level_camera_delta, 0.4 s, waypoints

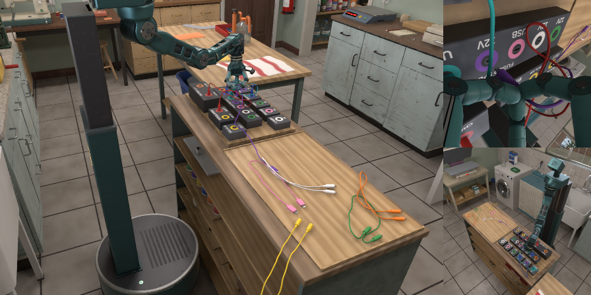R 82 718 1616, 0 69 -73, -8 -72 -68, 1, tips 0 -5 132, 9 5 136, -9 5 136. Base. Camera 1717, 1 54 84, 100 -1 0

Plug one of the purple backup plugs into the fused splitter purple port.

R501518501499495505499t500506496i484491486m516491486 B500500500
